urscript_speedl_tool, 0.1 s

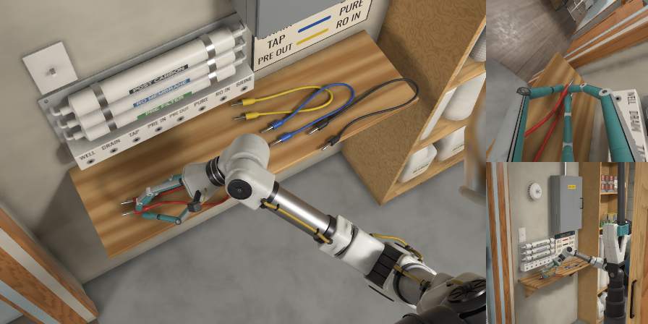R -218 1272 491, -80 59 -14, -44 -40 80, 10, tips 0 -13 199, 7 4 198, -10 8 200. Base. Camera 2092, 0 90 43, 100 0 0

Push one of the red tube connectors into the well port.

speedl(in_tool([0.012, 0.012, 0.006, -0.11, 0.00, 0.17]), a=5)
rq_move(255)
set_thumb([0.000, 0.000, 0.000])
set_index([0.000, 0.000, 0.000])
set_middle([0.000, 0.000, 0.000])
set_base([0.000, 0.000, 0.00])
